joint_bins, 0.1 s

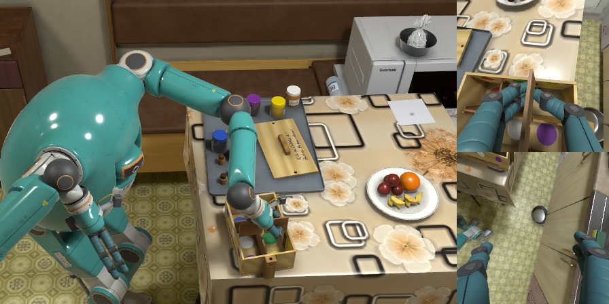R joints -18 89 92 137 113 -106 94, 286 -377 1083, 39 -1 -92, 62 -73 28, 126, tips 0 -75 146, 12 74 147, -12 74 147. L joints 110 21 -80 72 -122 100 17, 600 7 855, 40 39 -83, 57 -82 -11, 0, tips 0 7 143, 12 -8 146, -12 -8 147. Torso joints 406. Base. Camera 770 -1122 2241, -20 69 -70, 95 31 3

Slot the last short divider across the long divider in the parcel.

128 128 128 128 128 128 128 255 128 128 128 128 128 128 128 128 128 128 128 128 128 128 128 128 0 128 128 128 128 128 128 128 128 128 128 128 128 128
